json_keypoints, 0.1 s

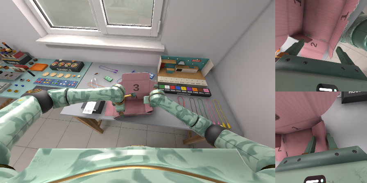R 450 -86 55, 42 8 -90, 7 -100 -6, 36. L 389 103 78, 12 -1 -99, -99 -11 -12, 108. Base. Head 0 54. Camera 112 0 652, 58 0 -81, 0 -100 0
{"right": {"points": [399.0, -95.8, 163.0, 448.1, -57.8, 56.5, 451.8, -113.8, 53.1]}, "left": {"points": [374.9, 103.9, 197.0, 325.8, 96.2, 70.3, 452.4, 110.3, 85.3]}, "base": [0.0, 0.0, 0.000], "head": [0.001, 0.950]}

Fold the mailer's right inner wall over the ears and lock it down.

{"right": {"points": [399.1, -97.0, 160.5, 447.5, -59.8, 53.6, 451.2, -114.1, 50.3]}, "left": {"points": [375.6, 105.8, 186.7, 327.6, 97.7, 59.6, 454.0, 112.7, 75.7]}, "base": [0.2, -0.1, 0.000], "head": [0.003, 0.949]}
